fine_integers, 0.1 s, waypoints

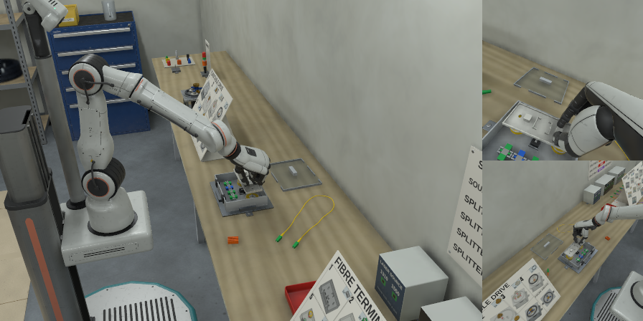R 555 -31 82, 0 29 -96, 100 -2 -1, 1, tips 21 51 177, 23 82 178, 9 64 90, -14 61 80, -31 59 73. Base. Camera 189 -1406 952, 21 85 -48, 97 -25 -4
55533,-3061,8197,-20863,-20391,-2967,52,2137,5079,17653,2274,8157,17824,916,6364,9013,-1412,6061,8017,-3127,5869,7268,0,0,0

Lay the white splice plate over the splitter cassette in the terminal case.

55567,-3033,8262,-20873,-20441,-2841,0,2242,5756,17458,2365,7542,17633,871,6363,9102,-1424,6038,8093,-3056,5837,7361,22,36,1
